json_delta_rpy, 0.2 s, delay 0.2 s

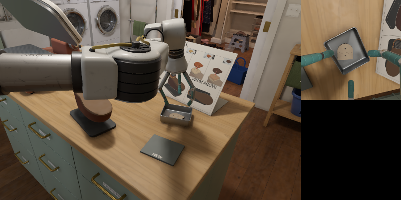R 728 -345 104, 20 -5 -98, 81 -56 19, 89, tips 0 -51 199, 44 25 199, -44 25 199. Base. Camera 44 -702 543, 69 51 -51, 61 -79 4

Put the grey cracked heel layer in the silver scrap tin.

{"arm": {"position": {"x": -3.7, "y": 0.7, "z": 15.9}, "rotation": {"roll": -1.8, "pitch": -7.9, "yaw": -0.2}}}
